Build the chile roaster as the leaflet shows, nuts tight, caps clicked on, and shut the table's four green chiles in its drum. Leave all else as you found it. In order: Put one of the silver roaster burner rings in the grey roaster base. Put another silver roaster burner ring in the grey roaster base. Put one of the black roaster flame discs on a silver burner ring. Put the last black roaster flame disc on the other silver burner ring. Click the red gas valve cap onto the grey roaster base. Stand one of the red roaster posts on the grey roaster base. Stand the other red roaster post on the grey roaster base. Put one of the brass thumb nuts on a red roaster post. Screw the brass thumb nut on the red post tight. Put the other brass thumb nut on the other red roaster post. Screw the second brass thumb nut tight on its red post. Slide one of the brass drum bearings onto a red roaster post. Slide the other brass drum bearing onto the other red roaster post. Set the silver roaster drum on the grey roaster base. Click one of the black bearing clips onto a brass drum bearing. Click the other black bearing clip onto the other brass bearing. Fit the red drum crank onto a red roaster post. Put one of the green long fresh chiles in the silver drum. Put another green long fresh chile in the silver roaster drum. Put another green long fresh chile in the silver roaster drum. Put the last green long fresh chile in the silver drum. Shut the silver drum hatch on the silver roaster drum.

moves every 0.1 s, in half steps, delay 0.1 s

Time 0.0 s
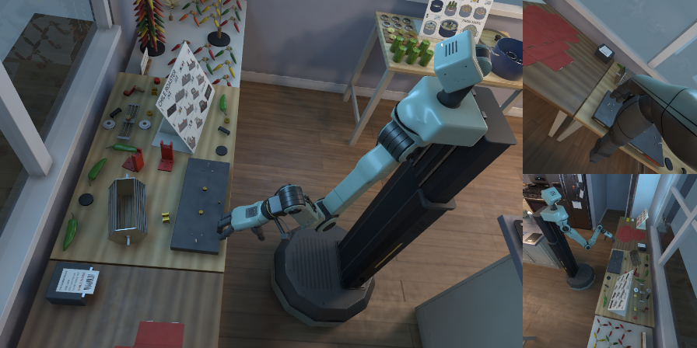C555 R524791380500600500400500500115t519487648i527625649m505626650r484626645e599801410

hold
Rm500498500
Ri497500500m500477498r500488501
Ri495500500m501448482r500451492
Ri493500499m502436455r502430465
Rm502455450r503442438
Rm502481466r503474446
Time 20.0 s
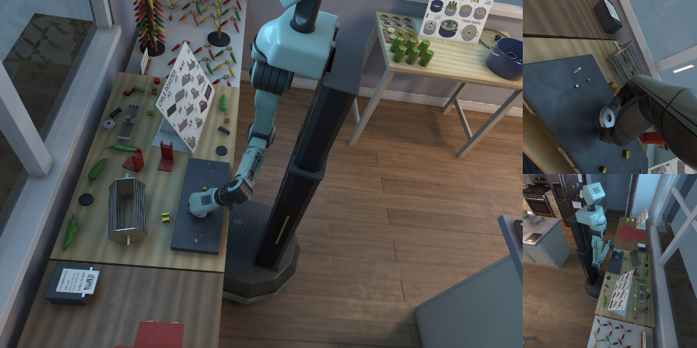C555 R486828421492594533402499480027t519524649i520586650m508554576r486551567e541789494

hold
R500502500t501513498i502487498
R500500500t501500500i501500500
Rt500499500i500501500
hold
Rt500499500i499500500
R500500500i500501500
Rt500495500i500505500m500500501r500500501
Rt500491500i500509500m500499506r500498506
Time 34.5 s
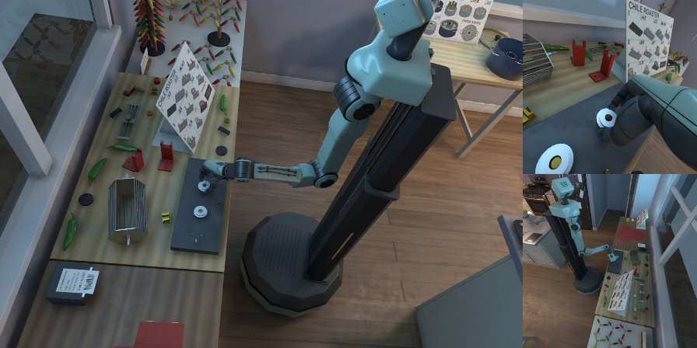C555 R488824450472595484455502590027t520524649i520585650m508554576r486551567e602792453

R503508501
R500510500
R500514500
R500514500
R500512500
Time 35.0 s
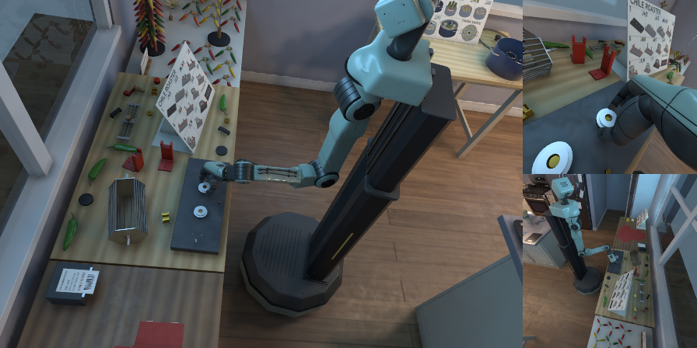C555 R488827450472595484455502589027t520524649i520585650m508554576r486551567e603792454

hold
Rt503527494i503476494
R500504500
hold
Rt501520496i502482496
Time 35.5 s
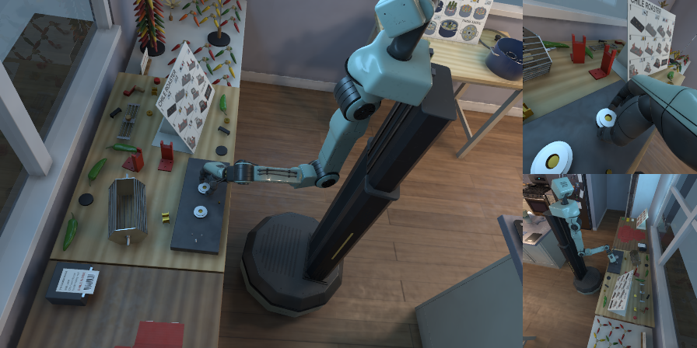C555 R488828450472595484455502589027t521524649i520585650m508554576r486551567e603792454

R500502500t500507499i501494499
R500500500t499500500i500501500
Rt500499500
Ri500501500
Rt500500499
Rt500498500i500503500
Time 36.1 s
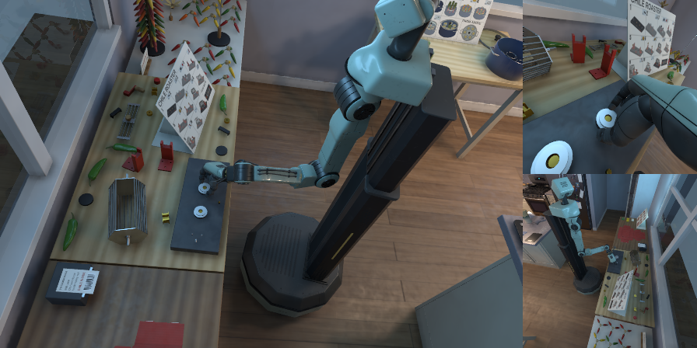C555 R488828450472595484455502589031t521521649i520587650m508554576r486551567e603792454

Rt500494500i500508500m500499504r500499504
Rt499491500i500513500m500498508r500498506
Rt499495500i500513500m500498509r500499506
Rt499499500i500509500m500499508r500499507
R500498500i500505500m500500505r500499506
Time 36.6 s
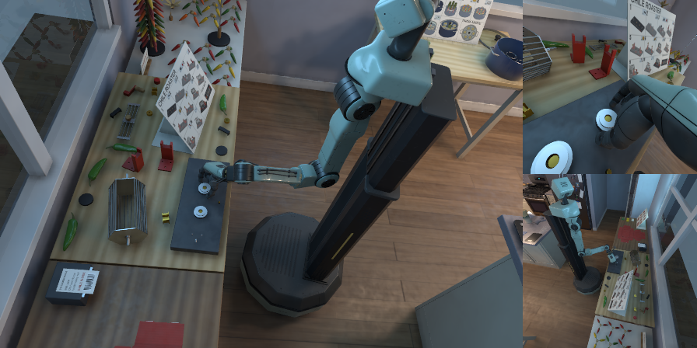C555 R488828450472595484455502589043t520513649i520599650m508552583r487550572e603792454

R500488500i500502500m499501503r500499505
R500478500i500497500m499501502
R500474500i500495500
R500478500i500495500m500500501
R500488500
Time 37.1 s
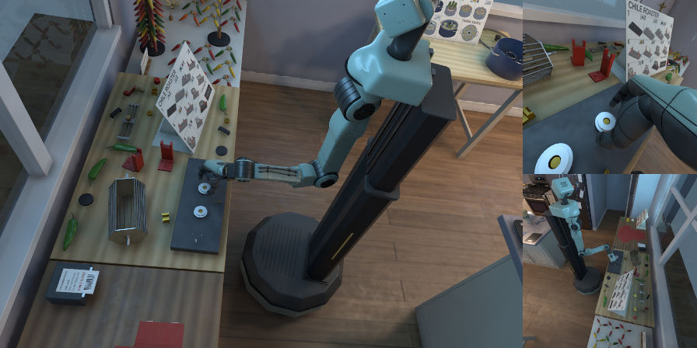C555 R488823450472595484455502589043t520515649i520599650m507553589r487549579e602792453

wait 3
Rt500497501i500504501
Rt500489501i500513501
Rt500480500i500521500
Rt500478498i500521497
Rt500484498
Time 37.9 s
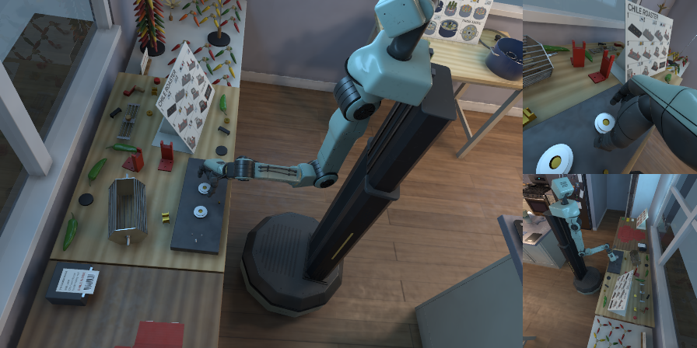C555 R488822450472595484455502589060t520503650i519612651m508553590r487549579e602792453

hold
hold
hold
R502492524503496496500t500501500i500501500
R508486551505492493500t500504501i500497500
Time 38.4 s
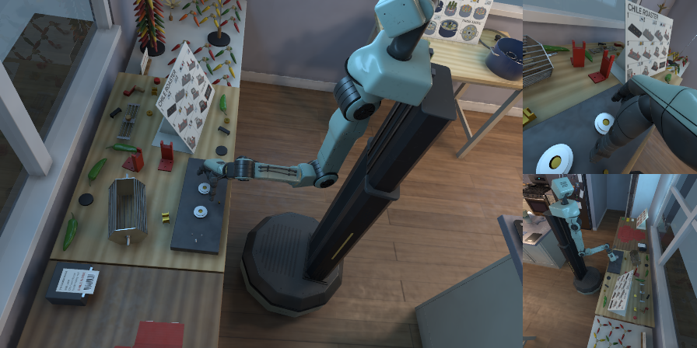C555 R488822450472595484455502589080t519487648i520620650m508553590r487549579e602792453

R512484578508488489500t500508501i500493500
R514484600508486486500t500510501i500491500
R520492610510484485500t500511500i500491499
R523502611513484486500t500510500i500490500
R527510613513484486500t500510500i500490496
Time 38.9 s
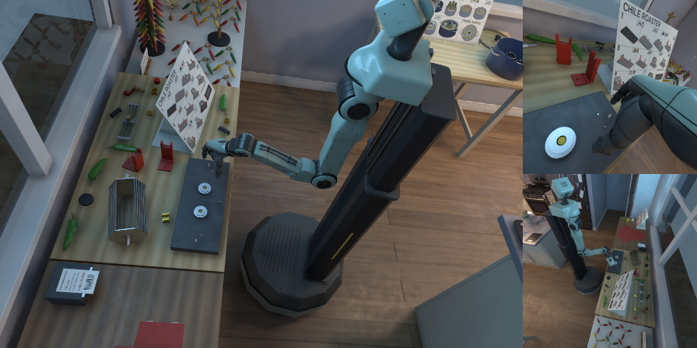C555 R493819475486598488444502583060t520501649i520607650m508553590r487549579e602792452

R529512614514484488500t500509499i500490490
R531518609514484488500t500510492i500495493
R531524600512486489500t501509490i500498496
R522530572509490492500t500507500i500494499m500500499r500500499
R513534539509492495500t500497504i500499497m501500500r500500501
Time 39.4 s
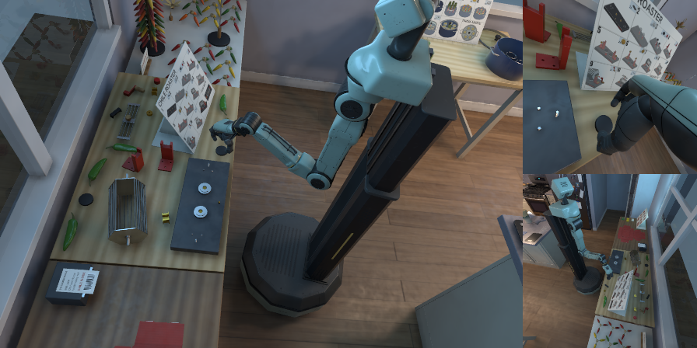C555 R501824505498600496432502573038t520517641i520596642m508553590r487549579e600792452

R504526516507494496500t500500495i500500497r500500501
R502512503t500506493i500498500m500500499r500500499
Rt499500496i500502501m499500500r500500499
R500500500t499498498i500502500r500500501
Rt500498498i500502498m500500501r500500501
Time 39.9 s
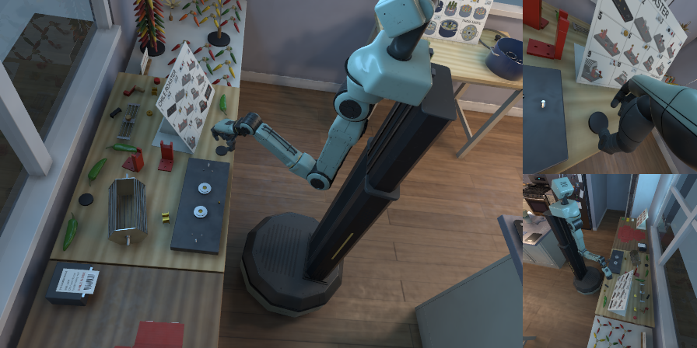C555 R503828508501600500429500571036t520519640i520594640m508553589r487549579e601792451

hold
Rt500500499
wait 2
R500518500
R500534500
R500538500
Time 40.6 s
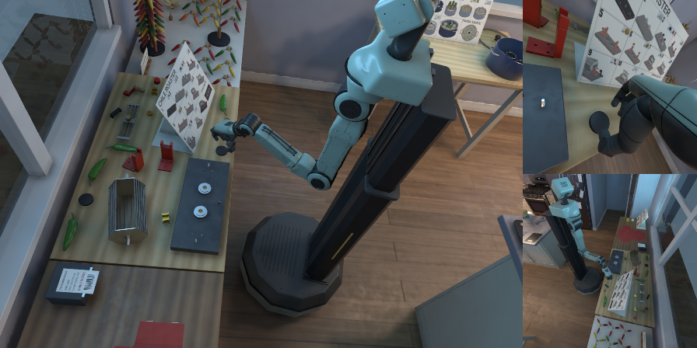C555 R502831508501600500430501571037t520518637i520595638m508553590r487549580e601792451

R500536500
R500534500
R500528500501498502500
R502516499
hold
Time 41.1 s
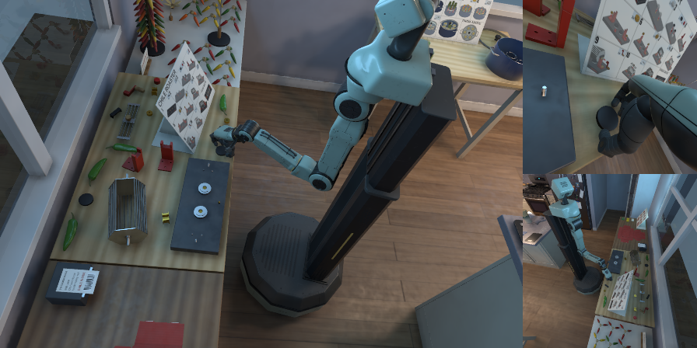C555 R502839508500600500429500570037t520518637i520595638m508553590r487549580e602792450

R500506500
hold
Rt501502497i501498497
Rt502505492i502495492
hold
Rt501504495i501496496
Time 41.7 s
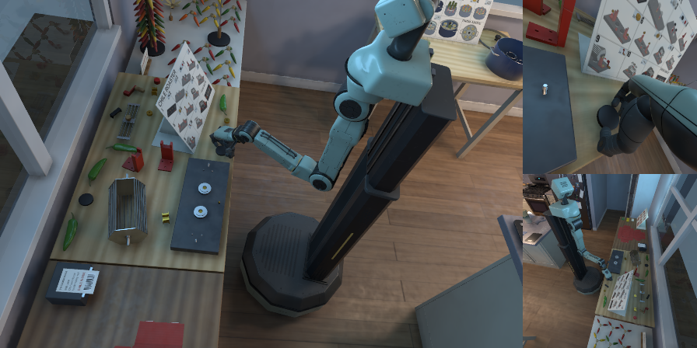C555 R502840508500600500429500570031t521522631i522590632m508553590r487549580e603792450

Rt501503499i501496500
Rt499498502i500495500
Rt499500502i500498499
Rt500506500i501494497m500500497r500500497
Rt501513497i501490496m500499496r500500496
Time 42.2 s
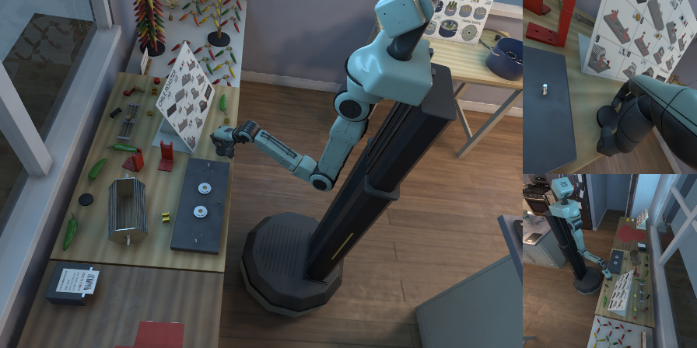C555 R502840508500600500429500570029t521522631i522587630m508553590r487549580e603792450

Rt502515496i502489496
Rt502515495i502488496m500500496r500500497
Rm500500496r500500497
Rm500500496r500500497
Rm500500496r500501497
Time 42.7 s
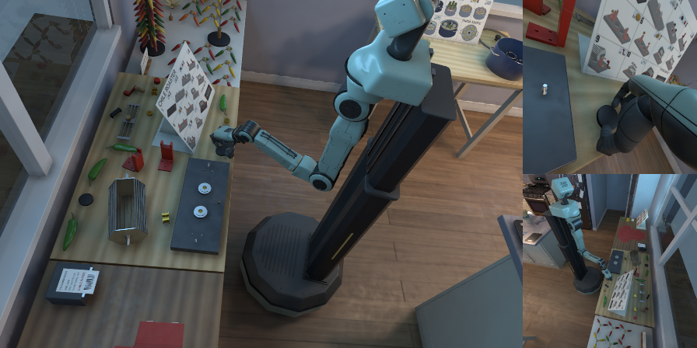C555 R502840508500600500429500570028t522523630i522587630m508552583r487549574e603792450

Rm500500496r500501497
hold
Rm500501497r500501497
R500498500
R500488500
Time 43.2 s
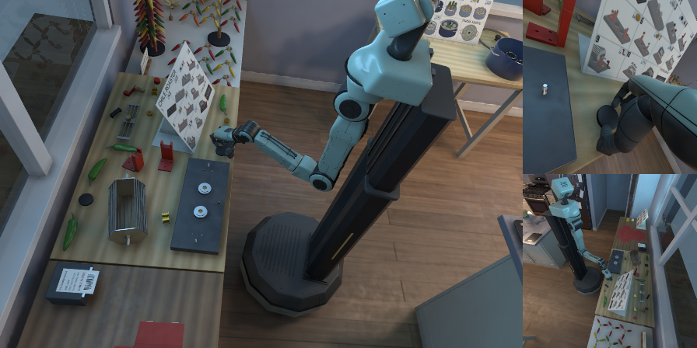C555 R502840508500600500429500570028t522523630i522587630m508553577r487550569e603792450

R500474500m500501499r500501498
R499466498500498500500
R498464492500494500500
R492456473500486500500
R485450449500478500500
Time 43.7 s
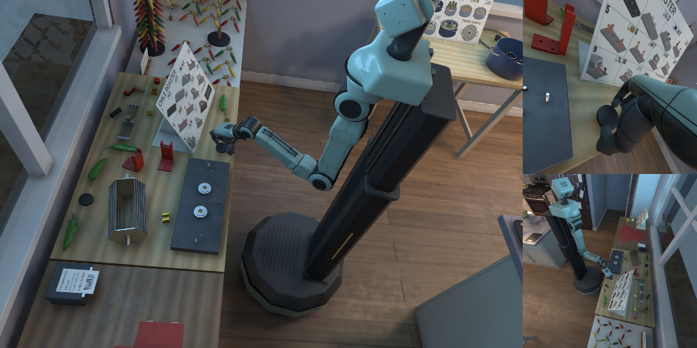C555 R502832507500600500427500568029t522523630i522587630m508554576r486551567e602792450

R477450419500472500500
R472454397500466500500
R469462387500462500500
R467472383497460499500
R468482381497458499500
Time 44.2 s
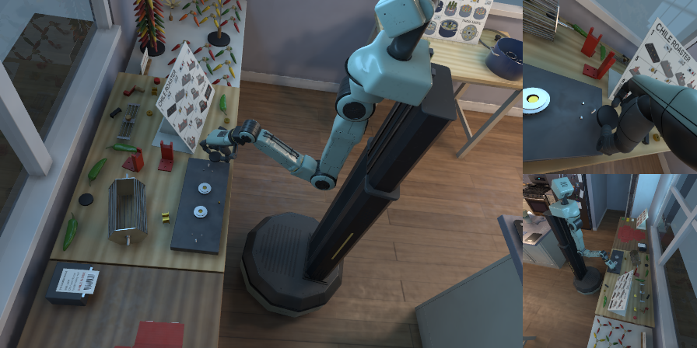C555 R495820481499600502410499543029t522523630i522587630m508554576r486551567e603792451

R468490381497458499500
R471506390497464499500
R475518406497468499500
R485526440498474501500
R492528470497484502500
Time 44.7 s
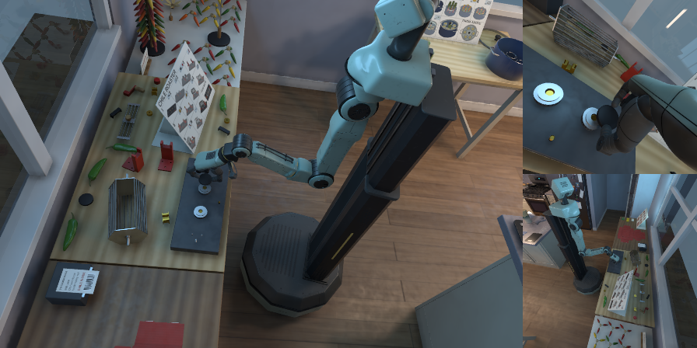C555 R487821453500600502401500510029t522523630i522587630m508554576r486551567e599792453

R499522489496492500500
R499508498498496501500
R500502500
hold
hold
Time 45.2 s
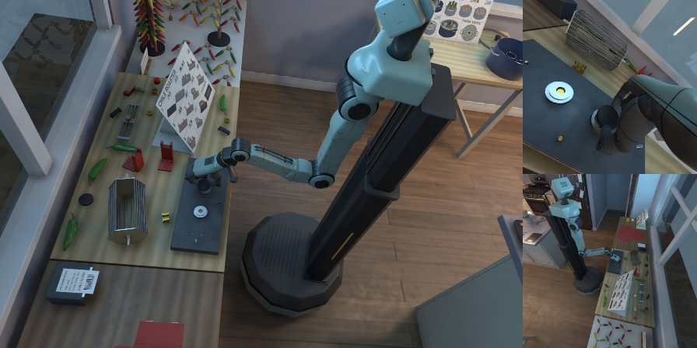C555 R487824451500600501400499504029t522523630i522587630m508554576r486551567e600792453

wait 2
R504504495503500501500
R507506492505500502500
R505506493
R501508497503500501500
R500510500
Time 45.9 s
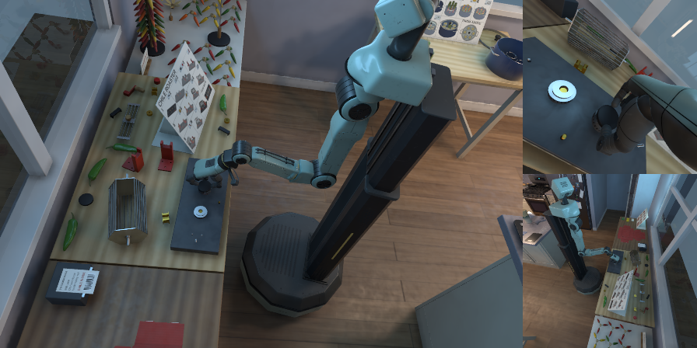C555 R487825450499600503400499504029t522523630i522587630m508554576r486551567e601792453

R500508500
R500508500
R500510500
hold
Rt501515495i502488497
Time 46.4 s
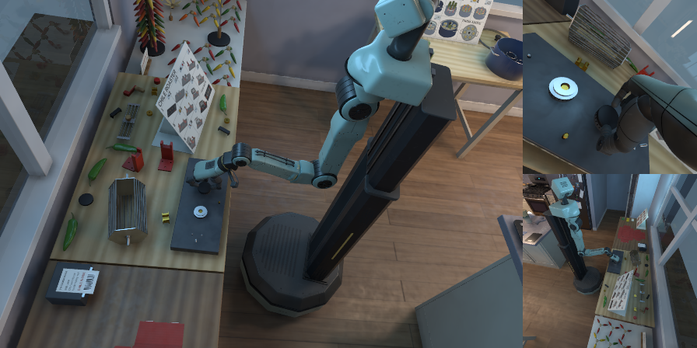C555 R487828450498600504400498504029t522523630i522587630m508554576r486551567e602792453

hold
hold
hold
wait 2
R500502500t500507497i501493498
R500500500t501500500i500499500
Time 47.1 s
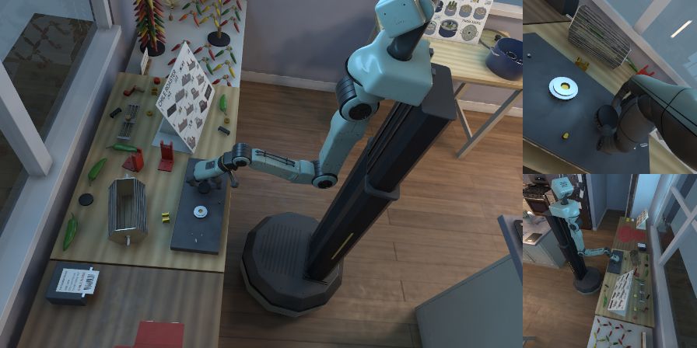C555 R487828450498600504400498504029t522523630i522588631m508554576r486551567e602792453

R500498500t500499500i500501500
R500496500
R500494500t500498500i500502500
R500492500t499496504i499504504m500499506r500498505
R500492500t495494510i498505508m500500507r500498506
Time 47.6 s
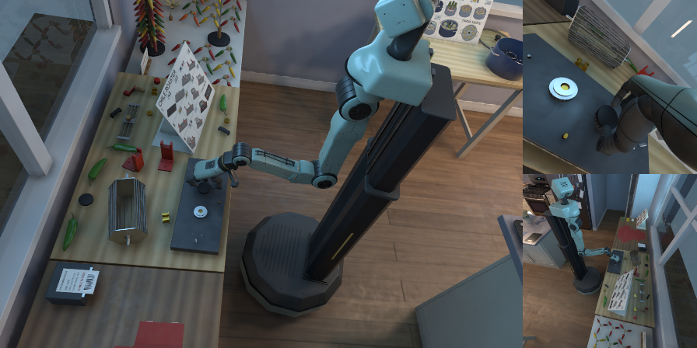C555 R487827450498600504400498504030t522523630i522589631m508554576r486551567e602792453

R500494500t496496509i498506509m500500507r500499506
R500496500t498498505m500500507r500499507
Rt499500502i499502503m500499506r500499506
Rt499500501r500499505
Rt502499500
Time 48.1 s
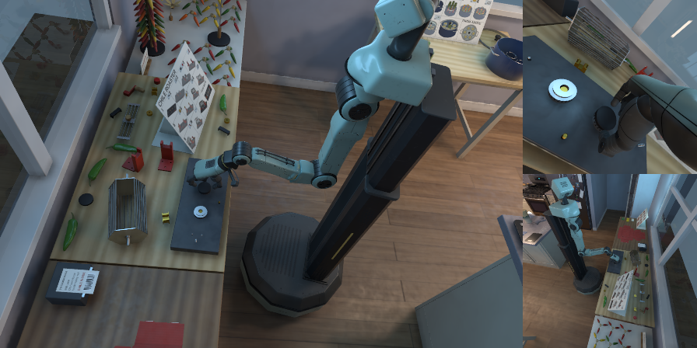C555 R487826450498600504400498504039t518517640i520597641m508553587r487548577e602792453

Rt502499500m500500501r500500501
hold
hold
hold
R500480500
R500456500
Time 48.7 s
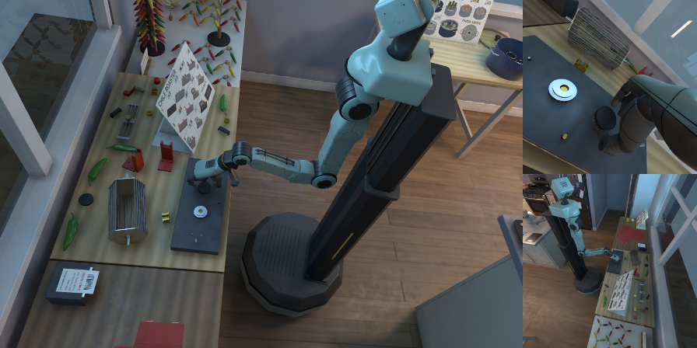C555 R488826450499600504400498504040t520516641i519597642m508553589r487548580e602792453

R504438500
R512422500
R521406500
R528396501
R528400501
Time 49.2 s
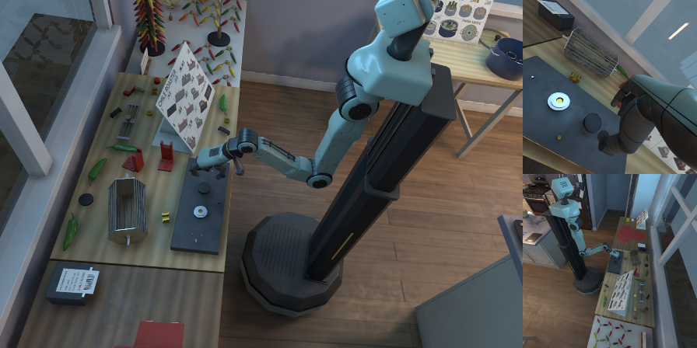C555 R491805450498600504400498504040t520516641i519597642m508553589r487548580e597792453

R523412501
R516432500
R512454500
R507476501
hold
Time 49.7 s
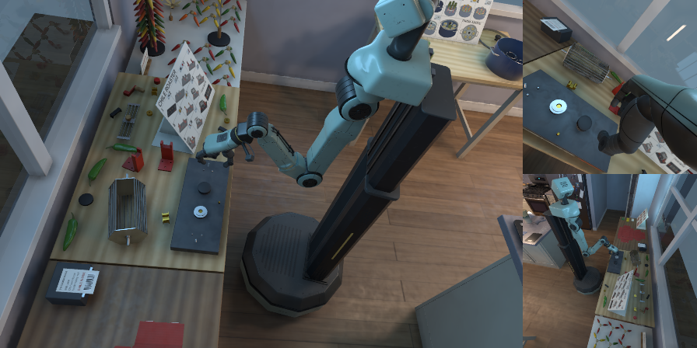C555 R496786450498600504400498504040t520516641i519597642m508553589r487548580e587791452

hold
hold
R500498500
R500486500e500486500
R500472500e503470501
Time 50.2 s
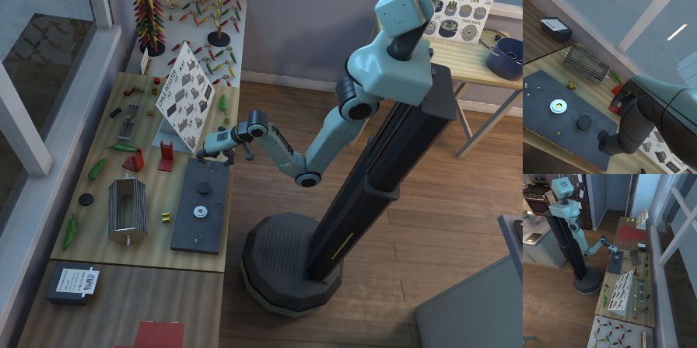C555 R496785450499600504400498504040t520516641i519597642m508553589r487548580e586791452

R500458500e500460500
R500450500e493458499
R500448500e491458500
R500456500e497458499
R500460500e502458499
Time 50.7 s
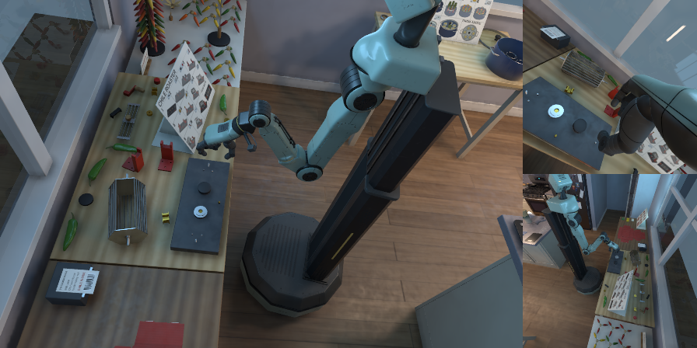C555 R496772450498600504400498504040t520516641i519597642m508553589r487548580e584781452

R500458500e502458499
R500458500e500458500
R500460500e502460499
R500460500e500460500
R500460500e502460499
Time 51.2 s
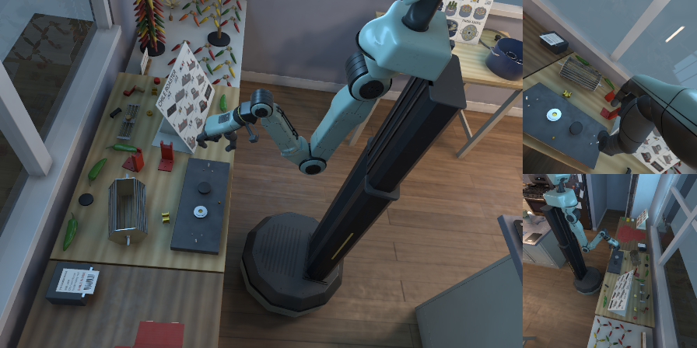C555 R496762450498600504400498504040t520516641i519597642m508553589r487548580e584769452

R500468500e510460501
R500482500e513472499
hold
hold
hold
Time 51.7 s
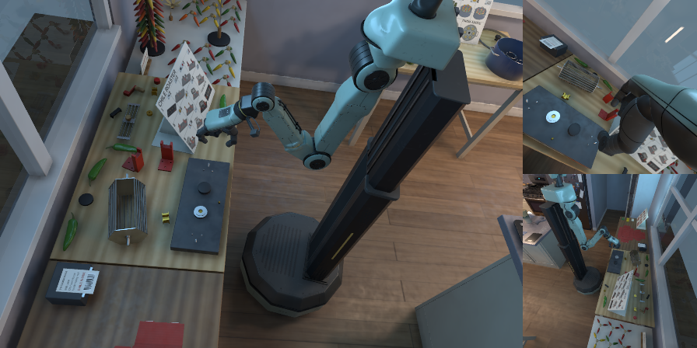C555 R496755450498600504400498504040t520516641i519597642m508553589r487548580e586761452

hold
hold
B500500498
B500500491
R500500500 B500500480
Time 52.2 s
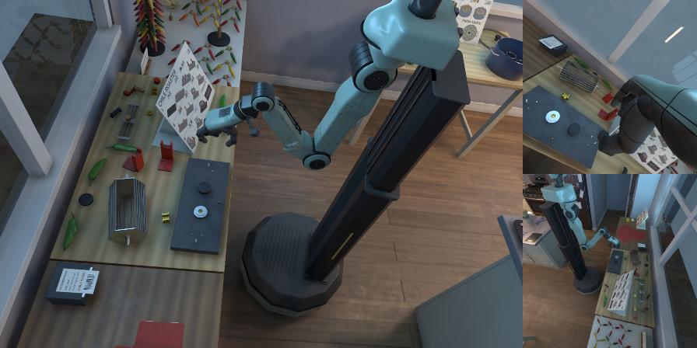C555 R496755450498600504400498505040t520516641i519597642m508553589r487548580e586761452

B500500469
R499500503 B500500460
B500500453
R501500502 B500500447
B500500442
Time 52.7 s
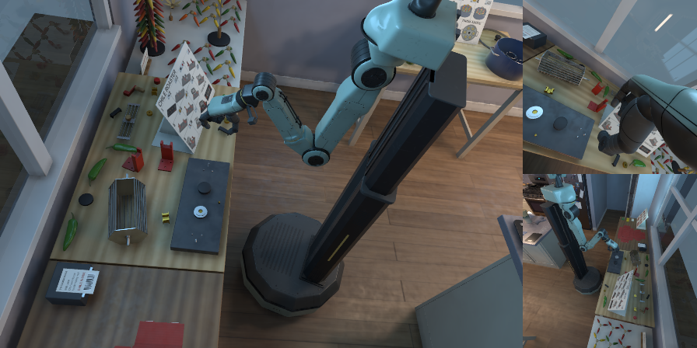C555 R497755465499600504401498517040t520516641i519597642m508553589r487548580e587761456

B500500438
R501498501 B500500437
R501498501500502500500 B500500437
B500500440
B500500444
